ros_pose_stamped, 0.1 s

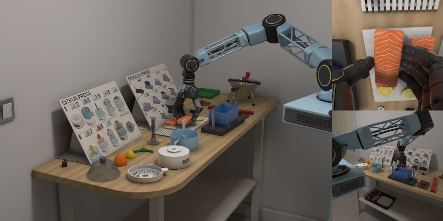R 772 150 61, 2 1 -100, 98 22 2, 48, tips 0 -37 175, 30 34 178, 0 35 178, -30 35 178. Base. Camera -857 1964 813, 67 -68 -28, -71 -70 0
pose: {position: {x: 0.7720, y: 0.1497, z: 0.0607}, orientation: {x: 0.626, y: 0.780, z: 0.011, w: 0.005}}
gripper: {position: 0.0480}
thumb: {thumb_x: 0.0000, thumb_y: -0.0366, thumb_z: 0.1754}
index: {index_x: 0.0303, index_y: 0.0344, index_z: 0.1782}
middle: {middle_x: 0.0000, middle_y: 0.0347, middle_z: 0.1781}
ring: {ring_x: -0.0303, ring_y: 0.0345, ring_z: 0.1778}
base: {forward: 0.0000, left: 0.0000, turn_left: 0.000}

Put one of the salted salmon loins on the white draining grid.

pose: {position: {x: 0.7717, y: 0.1614, z: 0.0651}, orientation: {x: 0.703, y: 0.711, z: 0.008, w: 0.006}}
gripper: {position: 0.0331}
thumb: {thumb_x: 0.0000, thumb_y: -0.0253, thumb_z: 0.1727}
index: {index_x: 0.0303, index_y: 0.0281, index_z: 0.1772}
middle: {middle_x: 0.0000, middle_y: 0.0284, middle_z: 0.1771}
ring: {ring_x: -0.0303, ring_y: 0.0290, ring_z: 0.1768}
